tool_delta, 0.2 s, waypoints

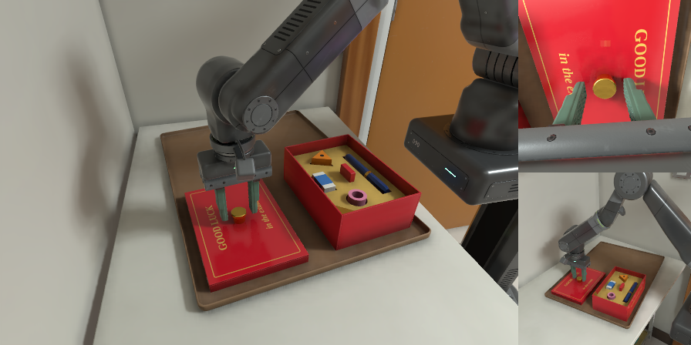R -45 383 431, 0 100 0, -94 0 -34, 44. Base. Camera 433, -1 58 82, 100 2 0

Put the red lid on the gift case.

R500500512500500500500
